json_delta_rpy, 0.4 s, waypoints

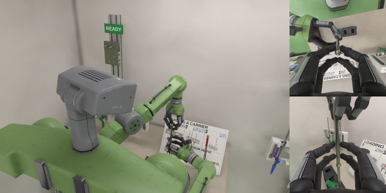R 604 -86 320, 52 86 0, 86 -52 1, 11, tips 19 -14 146, 18 14 146, -18 14 147, -18 -13 146. L 622 -88 408, 0 0 -100, 19 98 0, 6, tips 18 11 146, 18 -11 146, -18 -5 145, -18 6 145. Base. Camera -279 -293 1056, 82 34 -46, 40 -92 2

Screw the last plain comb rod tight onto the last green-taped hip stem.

{"right": {"position": {"x": -0.2, "y": -0.4, "z": 0.7}, "grip": 0.21, "thumb": {"thumb_x": 0.0, "thumb_y": -7.3, "thumb_z": 0.0}, "index": {"index_x": 0.0, "index_y": 7.6, "index_z": 0.0}, "middle": {"middle_x": 0.0, "middle_y": 7.6, "middle_z": 0.0}, "ring": {"ring_x": 0.0, "ring_y": -7.7, "ring_z": 0.5}}, "left": {"position": {"x": -0.3, "y": -0.3, "z": 0.3}, "grip": 0.00, "thumb": {"thumb_x": 0.0, "thumb_y": -9.5, "thumb_z": -4.5}, "index": {"index_x": 0.0, "index_y": 16.7, "index_z": -7.8}, "middle": {"middle_x": 0.0, "middle_y": 13.1, "middle_z": -6.7}, "ring": {"ring_x": 0.0, "ring_y": -13.5, "ring_z": -6.7}}, "base": {"forward": 0.1, "left": 0.2, "turn_left": 0.0}}
